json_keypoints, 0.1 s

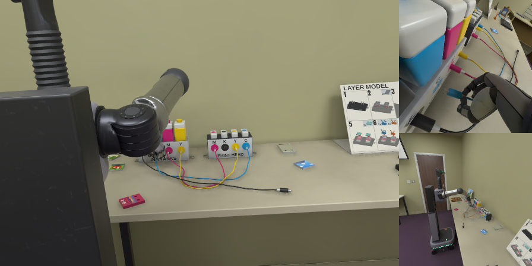R 570 -114 38, 36 19 -91, -17 -95 -26, 0, tips 12 31 90, 16 43 91, 6 38 53, -8 36 47. Base. Camera -614 -314 490, 96 1 -29, 0 -100 -6
{"arm": {"points": [525.9, -135.8, 147.8, 571.3, -104.1, 40.9, 567.8, -123.0, 35.6], "thumb": [11.8, 30.8, 90.0], "index": [16.1, 42.5, 90.9], "middle": [5.5, 37.8, 52.7], "ring": [-8.4, 35.9, 47.1]}, "base": [0.0, 0.0, 0.000]}

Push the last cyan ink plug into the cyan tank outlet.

{"arm": {"points": [531.8, -138.7, 146.9, 576.3, -105.1, 40.2, 572.2, -123.8, 34.5], "thumb": [17.6, 49.4, 78.0], "index": [19.9, 26.8, 78.6], "ring": [-8.3, 36.0, 47.0]}}
